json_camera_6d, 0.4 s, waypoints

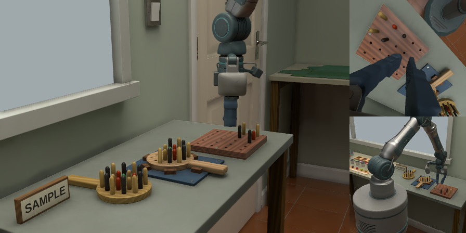R 149 14 1137, 2 97 24, -9 24 -97, 16. Base. Camera 1200, -2 -97 -25
{"arm": {"position": [0.149, 0.014, 1.137], "rotation": [0.995, 0.007, -0.096, -0.095, 0.237, -0.967], "gripper": 0.016}, "base": [0.000, 0.000, 0.000]}

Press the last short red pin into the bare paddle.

{"arm": {"position": [0.208, 0.014, 1.183], "rotation": [0.990, 0.010, -0.142, -0.140, 0.241, -0.960], "gripper": 0.016}, "base": [0.000, 0.000, 0.000]}
